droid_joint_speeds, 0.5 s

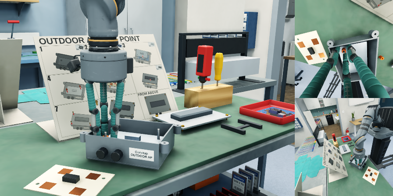R joints -53 20 49 84 -15 54 135, 518 367 58, 1 0 -100, 91 -42 1, 27. Torso joints 801. Camera -75 696 314, 77 -59 -24, -60 -80 1

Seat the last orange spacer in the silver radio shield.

[0.04, -0.04, -0.14, -0.03, -0.06, 0.21, -0.08, 0.79, 0.000]
